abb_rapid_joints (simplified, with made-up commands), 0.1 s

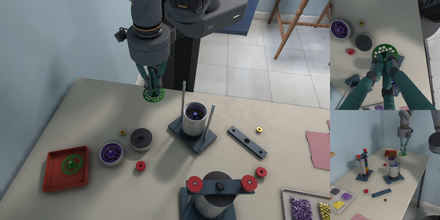R joints 56 2 10 129 -13 48 -138, 291 -353 185, 0 -1 -100, -93 36 0, 11. Torso joints 796. Base. Camera 668 -539 657, -50 30 -81, 54 84 -2
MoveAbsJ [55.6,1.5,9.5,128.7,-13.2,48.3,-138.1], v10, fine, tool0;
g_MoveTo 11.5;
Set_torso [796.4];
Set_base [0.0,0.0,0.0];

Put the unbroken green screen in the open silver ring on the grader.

MoveAbsJ [52.5,-0.5,4.3,122.2,-17.2,62.9,-137.6], v400, fine, tool0;
g_MoveTo 6.6;
Set_base [0.1,0.1,0.0];
